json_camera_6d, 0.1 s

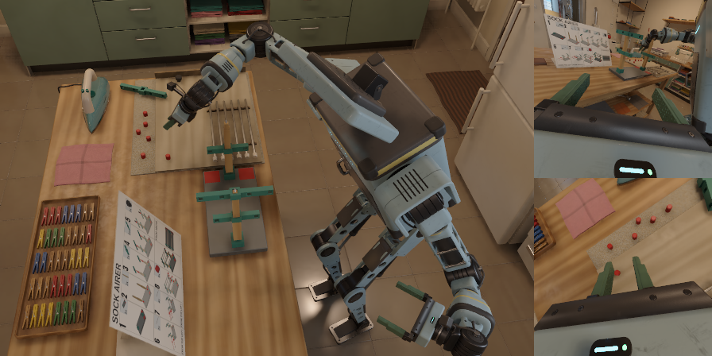R -351 -199 1782, -63 38 68, 24 -73 64, 34. L 328 329 1307, -83 -43 36, 55 -62 55, 110. Base. Camera 1384, 2 -65 -76
{"right": {"position": [-0.351, -0.199, 1.782], "rotation": [-0.735, -0.569, -0.369, 0.244, -0.730, 0.639], "gripper": 0.034}, "left": {"position": [0.328, 0.329, 1.307], "rotation": [0.013, -0.658, -0.753, 0.555, -0.622, 0.553], "gripper": 0.110}, "base": [0.000, 0.000, 0.000]}

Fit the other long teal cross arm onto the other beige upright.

{"right": {"position": [-0.380, -0.201, 1.833], "rotation": [-0.720, -0.602, -0.346, 0.303, -0.721, 0.624], "gripper": 0.034}, "left": {"position": [0.328, 0.329, 1.307], "rotation": [0.013, -0.658, -0.753, 0.555, -0.622, 0.553], "gripper": 0.110}, "base": [0.000, 0.000, 0.000]}
